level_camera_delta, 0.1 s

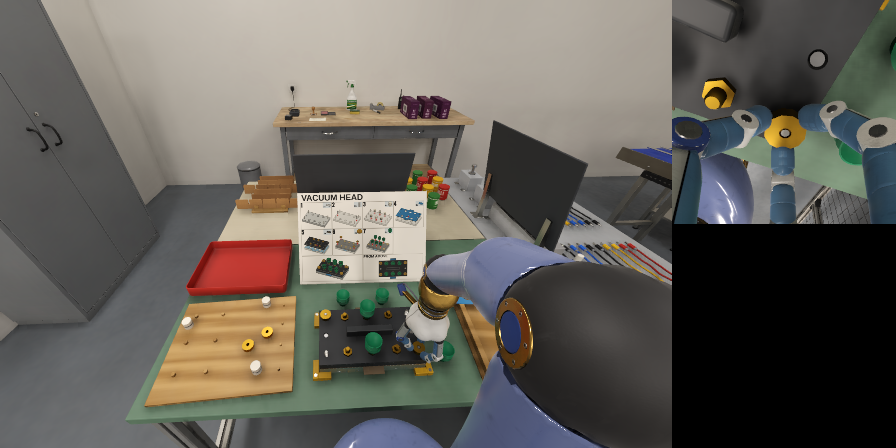R 200 601 329, 0 100 0, 100 0 -5, 23, tips 0 -18 146, 17 10 146, -18 9 147. Base. Head -3 36. Camera 664, 0 58 81, 100 0 0

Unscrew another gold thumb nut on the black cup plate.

R500499500500444500485t500512495i484491492m519490490
